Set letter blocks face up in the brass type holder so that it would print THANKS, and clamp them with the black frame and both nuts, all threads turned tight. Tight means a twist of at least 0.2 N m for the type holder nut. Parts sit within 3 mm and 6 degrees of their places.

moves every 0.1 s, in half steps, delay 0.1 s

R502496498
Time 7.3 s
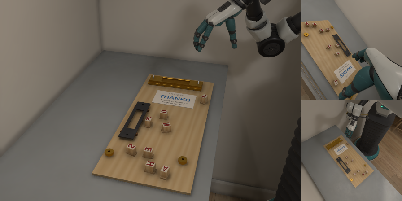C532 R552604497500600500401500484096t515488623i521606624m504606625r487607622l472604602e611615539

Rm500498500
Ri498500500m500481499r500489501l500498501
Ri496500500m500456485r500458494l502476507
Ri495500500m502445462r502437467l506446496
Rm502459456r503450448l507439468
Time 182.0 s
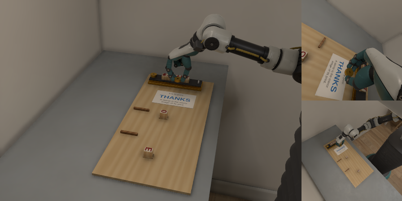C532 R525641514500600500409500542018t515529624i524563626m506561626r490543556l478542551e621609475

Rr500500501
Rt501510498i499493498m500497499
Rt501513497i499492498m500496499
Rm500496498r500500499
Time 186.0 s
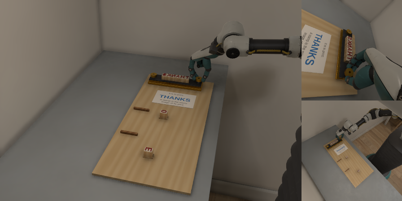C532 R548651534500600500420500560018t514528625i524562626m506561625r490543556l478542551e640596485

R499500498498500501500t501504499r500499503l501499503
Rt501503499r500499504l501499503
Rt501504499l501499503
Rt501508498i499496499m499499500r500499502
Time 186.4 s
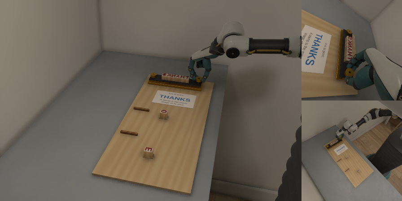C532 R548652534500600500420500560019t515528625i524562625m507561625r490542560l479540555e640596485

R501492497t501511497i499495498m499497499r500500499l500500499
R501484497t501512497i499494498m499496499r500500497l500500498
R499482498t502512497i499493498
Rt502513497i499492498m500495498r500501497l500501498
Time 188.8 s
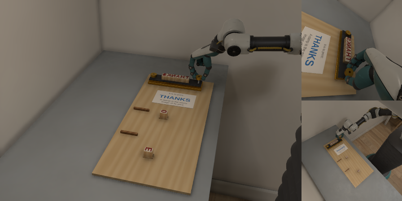C532 R548649534500600500420500560018t515529624i524563626m506562625r490542560l478540554e641594486

R499498498t501507498i499495498r499501498
R500502500m500498499
R500504500
R500506500t502509498i499494498m500497499
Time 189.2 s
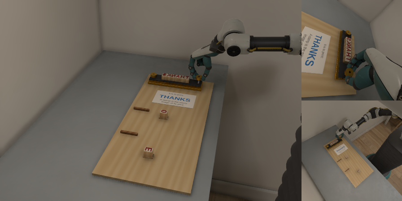C532 R548650534500600500420500560018t515529624i523563625m506561625r490542558l478541552e641595486

R499506498t502513497i499492498m500495498
Rt502515496i499491497r500501499l500500499
R499498498m500495498
Rt501512497
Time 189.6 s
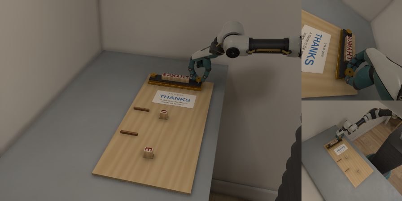C532 R548652534500600500420500560017t515530624i524562625m506561625r490543557l478541552e640596485

Rt502511497i499492498m500496498r500500499
Rl501501499
Rt502510498i499493498m500497499
R498500497
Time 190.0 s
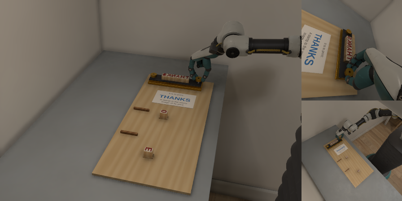C532 R548652535500600500420500560017t515529624i524562626m506561625r490543556l478542551e640596485

R498502497t501509498i499494498
R498502497500512500500t501508498m500498499
R498500497500528500500i499495499
R498498497502554499500t502507499m500499500r500500501l500499501
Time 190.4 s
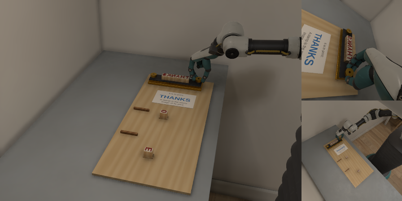C532 R548652534500600500423500564018t514529624i524562625m506561625r490543556l478542551e639599483

R498498497502580499500
R498498497500598500500r500499501
R498498497500604500500t503505499i499496499r500499501l501500501
R498498497502602499500t503504499i499497499m500499500r500499502l501499502
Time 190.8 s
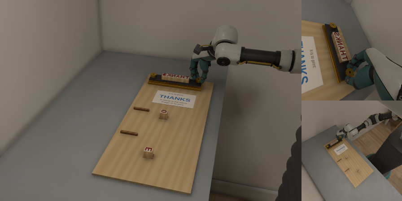C532 R548653534500600499468500595018t513529625i524562626m506562626r490542557l478541552e626611473

R496496497502602499500r500499503l501499503
R496496497501604497500t503503499i499498499m500499499r500499503
R496496497499604498500r500499503l500500503
R498496497500604500500
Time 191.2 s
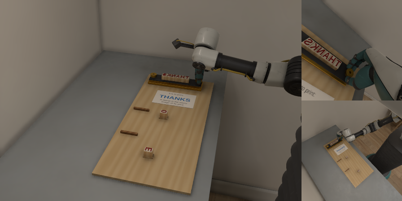C532 R548653534500600500537500593019t513528624i524562625m506562626r490541561l479540555e603613465

R498496497502602499500t503507499i500497500m500496499
R500496496501592497500t501510498i500495499m499492497r500501499l500500499
R500496496499582498500t501514496i499492498m499489496r500501498l500500498
R502496495500572500500t501511497i499494498m499491497r500500497
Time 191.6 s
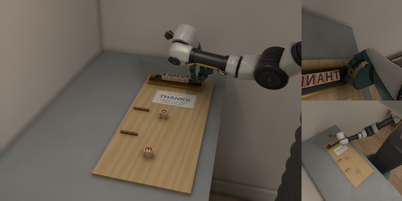C532 R547653535500600500586500551017t516531624i524561626m506564626r490541561l478540556e583602466

R502496495500550500500t500508498i499495498m500492497r500501497l501501498
Rt500505499i499496499m500493498l501501498
R501496493t500504499i499497499m500494498r500501498l500501498
Rt500503499
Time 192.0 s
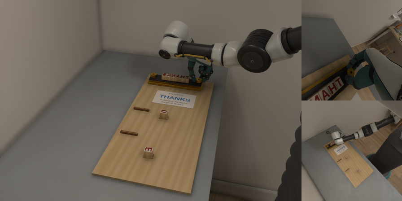C532 R547653535500600500597500525017t516531624i524561626m506565626r490542558l479541553e576594468

Rt499502499i499498499
R503496496500500500500m500495498r500500501l501499501
Rr500499502l501499502
hold
hold
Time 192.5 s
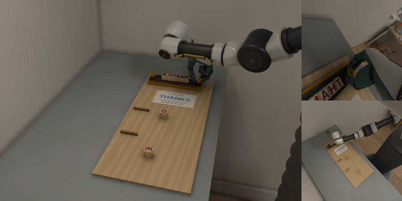C532 R547653535500600500597500525018t516530624i524561625m506564626r490542558l479541553e576595468

R500496496500492500500t499502500i500498500m500496499
R499496494498480501500t500501500i500499500m500499500
R499498494498458501500t500499500i500501500m500501500
R501498493500436500500t500496500i500503500m500503500
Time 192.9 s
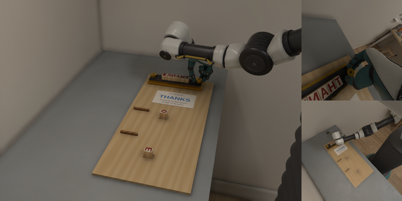C532 R547653535500600500593500538020t516530624i524563626m506566627r490541559l479540554e580599467

R502498495500418500500t500495500i500503500m500503500
R501496497500406500500t500497500
R502496499500402500500t500499500i499500499m500501499
R503496498501400502500t500501500
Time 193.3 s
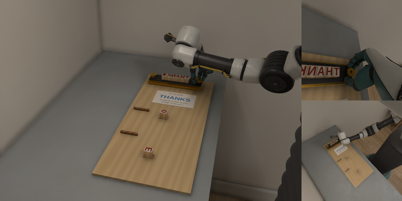C532 R547653534501600500554500584027t515526624i524566626m506568626r490541559l479540554e598612465

R503496498501398502500i500502500m500501499r500500502l500500502
R503496496500400500500t499500500l500499504
R501496497500400500500m500500499
R501496497499400503500t500499500m500499500r500500502
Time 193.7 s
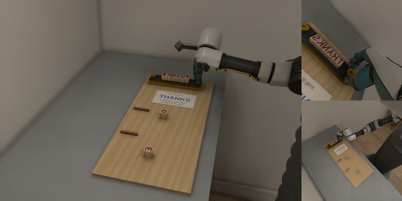C532 R547653534501600500487500599027t515526624i524568626m506569625r490541561l478540557e621613470

R502496499499400503500l500500502
R502496499498400501500r500500502
R499498498498422501500r500500502
R499504498499458503500
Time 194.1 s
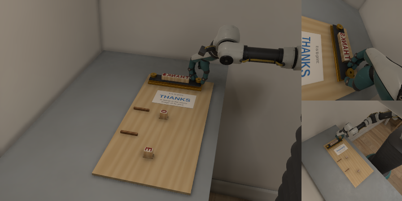C532 R547653534501600501429500571028t515525624i524568626m506568626r490541564l478539559e637601481

R500508500r500500502
R500504500
Rr500499501
R500500500499500498500i500502500
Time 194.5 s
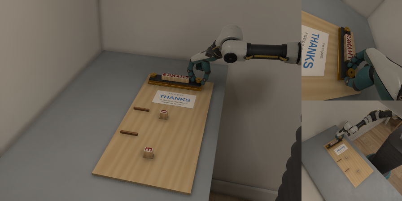C532 R547654534499600500426499567027t515525624i524567625m506568625r490541566l478540559e638601482

hold
hold
R499494498500506500500t500504500i500496500m500495500
R500488500500514500500
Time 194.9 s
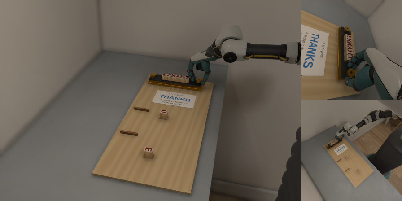C532 R547654534500600500426500567026t515526624i523567625m506567625r490540566l478540559e638601482

R499488498500526500500t500504500
R499492498500540500500t500501500i500500499m500499500
R499496498500570500500t500506498i500499499m500498498r500500499l501500499
R499496498500596500500t501510497i500497499m500496498r500500497l501500497
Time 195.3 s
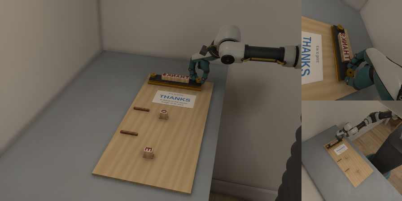C532 R548653534500600500448500586021t514527624i523563625m506563625r490540566l479540559e634606478

R498496497500610500500t502511497
R496496497501612497500i499496500m500496499r500500497
R497496499501614497500t503510498i499496499r500500497l500500498
R497496499501616497500l500500498
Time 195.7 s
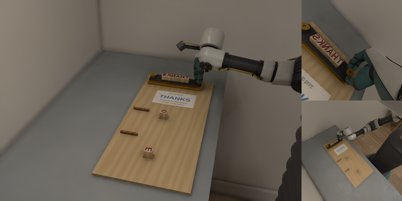C532 R548653534500600499522501598019t513529624i523562625m507563625r491540562l479540556e611614467

R497496499502616499500r500500497l500501498
R496496497502612499500r500500497l501501498
R498494497499598498500l500501498
R499494498499580498500
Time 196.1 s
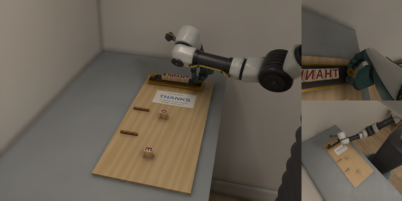C532 R548653534500600500582500557019t513529624i523563625m507563625r491540558l479541553e587605465

R499496498500570500500m499494498r499501498l500501498
R499494498500550500500
R499494498500524500500
Rt504509498i499495499r500502499l500500499
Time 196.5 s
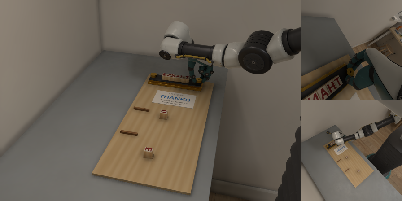C532 R547653534501600499597500525018t513530624i523563625m506563625r490541557l479542551e576594468

hold
hold
R503496496500500500500
hold
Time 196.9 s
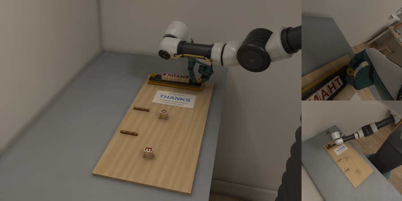C532 R547653534501600500597499525018t514530624i523564625m506563625r490542556l478541551e576594468

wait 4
Rt501508498i499493498m500495498
hold
Rt501507498i500494498m500496498
R501496497500494500500t501503499i500498499m500498499
R500496500501484502500t500499500i500501500m500501500
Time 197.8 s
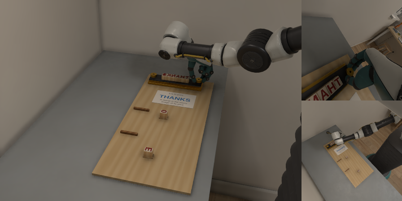C532 R548653534501600500597499525018t514530624i524563625m506563625r490542556l478541551e576595468

R500496500501462502500t500497500i500503500m500503500
R500496500501440502500t500497500i500503500m500503500
R501496497500422500500
R503496496500410500500m500501500
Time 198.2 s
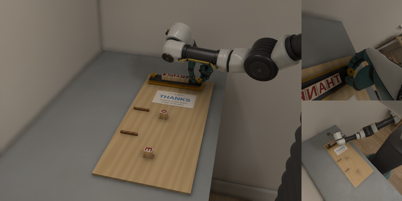C532 R547653534500600500585500553025t514527624i524567625m506567625r490542556l478541551e587606465

R503496496500402500500
R503496496501400502500m500501500r500499502l500499501
R502496499501400502500t501499500r500499504l500499503
R501498497500400500500l501498506
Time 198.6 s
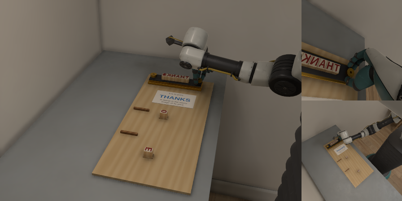C532 R547653534500600500541500591026t514526624i524567625m506567625r490542556l478541551e603613465

R501496497500398500500i500501500r500499506
R501496497498400501500l500500502
R502496499498402501500r500499505l500500502
R502496499499400503500r500500502
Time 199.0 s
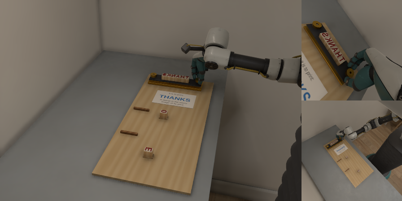C532 R547653534501600500465500594027t515526624i524568625m506568625r490540563l478540556e630609475

R501496497499416503500r500500502
R500496500499450503500l500500502
R500496500
R500496500498498501500
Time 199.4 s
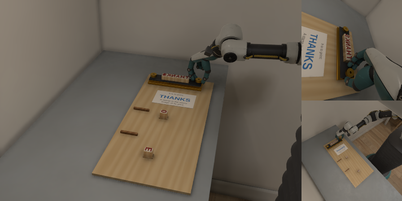C532 R547653534500600501426500567027t515526624i524568625m506568625r490540566l478539559e639600483

hold
R500498500l501500500
Rt500502500i500498500m500497500
R500498500500506500500t500503500i500496500m500496500
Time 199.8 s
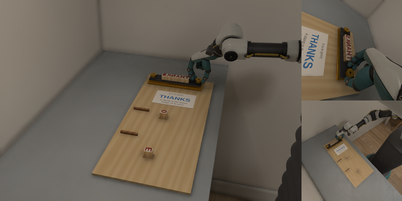C532 R547653534500600500426500567027t515526624i524568625m506568625r490540566l479539559e639599483

R500498500500512500500m500496500
R499498498500522500500t500498500i500496500m500497500
R499498498500534500500t500502500i500501500m501500500
R499498498500562500500t500507499i500499500m500498499r500500498l500500498
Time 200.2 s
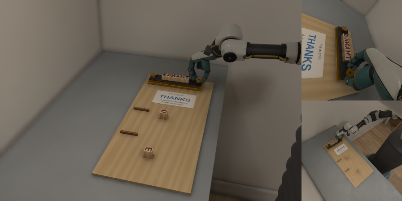C532 R547653534500600500433500575022t515526624i524564625m506563625r490540566l479539559e637603480

R501498497499590498500t500509499i500498500m500497499r500500497
R498498497502610499500t501509498i500497499l501500497
R496496497502614499500t502509498i499497499m500497499r500500497
R496498497501614497500t503510498i499497499r500500497l501500498
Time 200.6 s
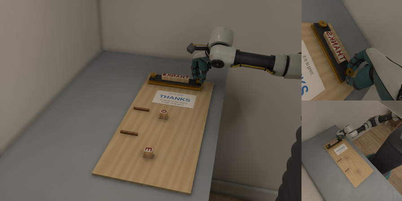C532 R548653535499600499480501598019t513529624i524563625m506562625r490540563l479539557e625612472

R496496500501612497500t503509498r500500497l500500498
R497496499501614497500t504511497i500496499m500496499r500500497l500500498
R497496499502612499500l500500498
R497496499502602499500r500501497l500501498
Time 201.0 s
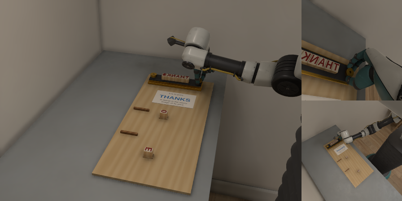C532 R548653534500600499554501584018t513530624i523563625m506562625r491540560l479539554e599612465

R497496499502584499500m500495498l500501498
R498496501500572500500
R498496501500554500500t505509498i499495499r499501499l500501499
R500496500500530500500
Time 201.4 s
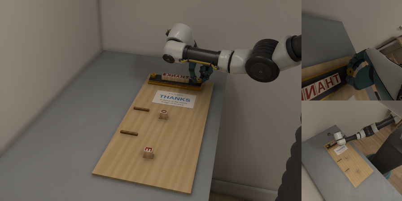C532 R548653534500600500595500532017t513531624i524564625m506562625r491541557l479541552e577596467

R500496500
Rt505509498r500501499l500501499
hold
R501496497500500500500
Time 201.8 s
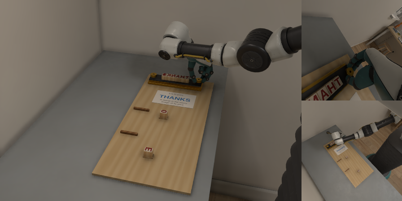C532 R548653534501600500597499525018t514531624i524564625m506562625r490542556l478542551e575594468

hold
hold
R502496499
Rt503508498r500501500
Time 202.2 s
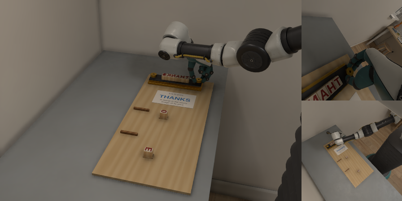C532 R548653534501600500597499524017t515531624i524564625m506562625r490542556l478542551e575594468

R501496502501494502500t501503499i500498499m500498499
R499496503499484503500t500499500i500501500m500501500r500499500
R499498503499462503500t500497500i500503500m500503500r500499500
R501496502501440502500t500496500i500503500m500503500
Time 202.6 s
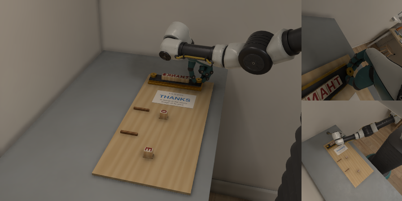C532 R547653534501600500594500535021t514529624i524566625m506565625r490542556l478542551e579598467

R502498499501422502500
R502496499501412502500t500499500m500501500
R503496496500404500500
R503496496500400500500m500501500r500500502l500499501
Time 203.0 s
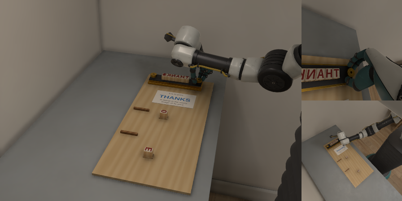C532 R547653535500600500558500581026t514527624i524568625m506567625r490542556l478542551e597611465

R503496496500400500500t501499500m500501500r500499504l500498504
R502496499500400500500m500501500r500497504l501497504
R502496499500400500500m500501500r500499506l501499505
R501496497499400503500
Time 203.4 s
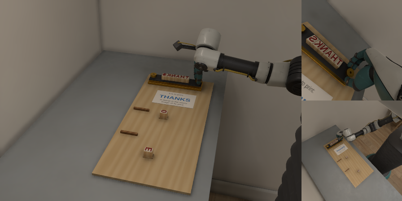C532 R547653535501600500501500600027t515526624i524568625m506568625r490540560l478539554e614614468

R501498497499400503500l500500503
R499498498498398501500r500500502
R500496500498412501500r500500502l500500502
R500494500499446503500t500500501
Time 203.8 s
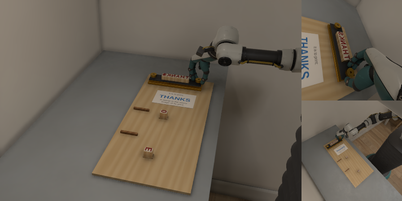C532 R547653534501600501432500573027t515526624i524568625m506568625r490540565l478539558e637602481

Rl500500501
hold
hold
hold
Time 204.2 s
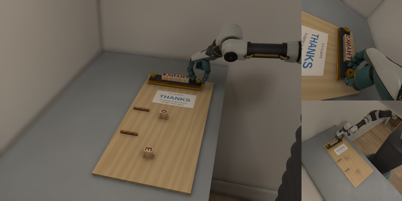C532 R547653534500600500426500567027t515526625i524568625m506568625r490540566l478539559e639600483

hold
hold
R500498500
hold
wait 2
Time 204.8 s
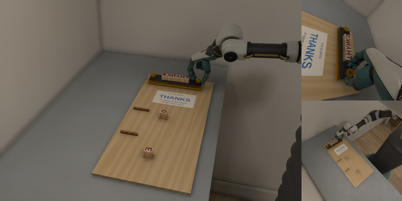C532 R548653535500600500426500567028t515525625i524568625m506568625r490540566l478539559e639600483

R501496497500506500500t500506500i500495500m500495500
R501496497500512500500
R501496497500524500500t500501499
R499496498500540500500t500505498i500500499m500501499
R497498499499568498500t501509497i499499499m500499499r500500498l501500498
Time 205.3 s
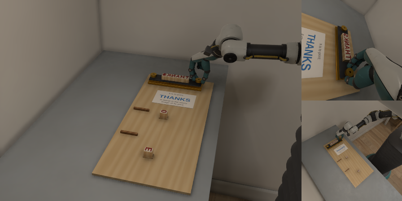C532 R548653535500600500434500576021t515528625i524564625m506564625r490540566l478539559e637603480

R499498498499594498500t501512497i499497499m500497498r500500497
R496496497500610500500m500497499l501501497
R496496497502614499500t504510498r500500497
R496496500502614499500t505510498i499496499r500500497l500500498
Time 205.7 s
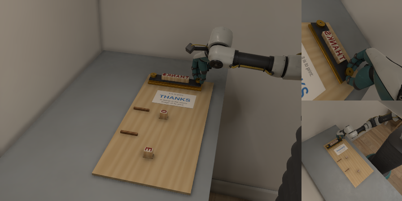C532 R548653534499600499493501600018t512530624i523564625m506562624r490540563l479540557e618614469

R496496500501614497500l500500498
R497496499501612497500m500498500r500500497l500500498
R497496499501610497500l500501498
R498496501502596499500t506510498r500501497l500501498
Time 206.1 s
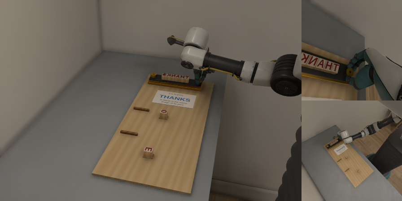C532 R548653534499600499558501582018t512530624i523563625m506562624r490540560l479540554e598612465

R498496501502582499500i500496499m500498499l500501498
R498496501500570500500t507510498l500501498
R499496503500550500500r499501499
R501496502500526500500
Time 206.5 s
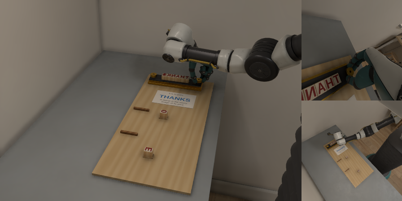C532 R547653534500600500595500531017t513531624i523564625m506563624r491541557l478542551e577596467

hold
Rt507508498m500496499r500501499
hold
R501496497500500500500
